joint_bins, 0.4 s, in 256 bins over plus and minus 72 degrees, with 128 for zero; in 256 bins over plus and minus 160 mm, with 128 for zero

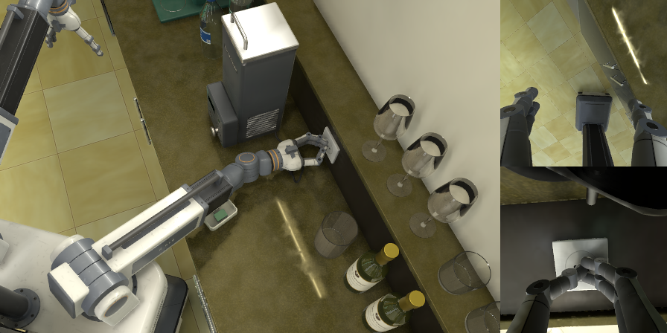R joints 31 72 80 -113 -26 28, 600 -611 102, 57 -81 -11, 82 58 1, 0, tips 0 -3 141, 12 4 144, -12 3 142. L joints 0 104 231 0 -104 90, 683 170 190, 0 0 -100, 0 -100 0, 126, tips 0 75 145, 12 -74 147, -12 -74 147. Torso joints 672. Camera -89 -504 1253, 44 7 -89, 24 -97 5

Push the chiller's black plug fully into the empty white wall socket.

127 130 120 145 130 112 85 128 105 131 128 151 130 128 150 130 128 128 128 128 128 128 255 128 128 128 128 128 128 128 128 128 128
